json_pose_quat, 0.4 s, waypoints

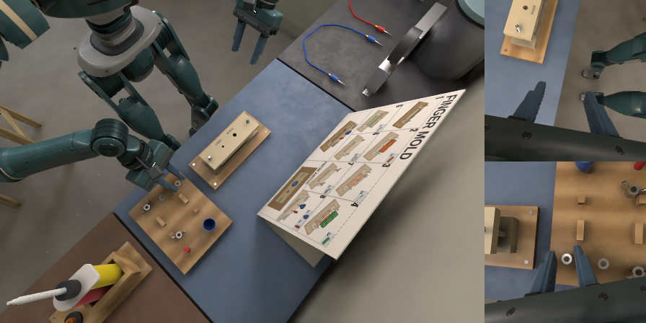R 423 -255 46, 45 8 -89, 17 -99 0, 26. L 375 120 150, -5 -49 -87, -100 10 0, 56. Base. Camera 674 -281 672, -22 26 -94, 80 59 -2
{"right": {"position": [0.423, -0.255, 0.046], "rotation": [0.022, -0.969, -0.082, -0.232], "gripper": 0.026}, "left": {"position": [0.375, 0.120, 0.150], "rotation": [0.191, 0.649, -0.716, 0.173], "gripper": 0.056}, "base": [0.000, 0.000, 0.000]}

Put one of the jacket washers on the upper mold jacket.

{"right": {"position": [0.424, -0.255, 0.037], "rotation": [0.025, -0.970, -0.081, -0.229]}, "left": {"position": [0.375, 0.120, 0.149], "rotation": [0.188, 0.646, -0.720, 0.171]}, "base": [0.001, 0.000, 0.000]}
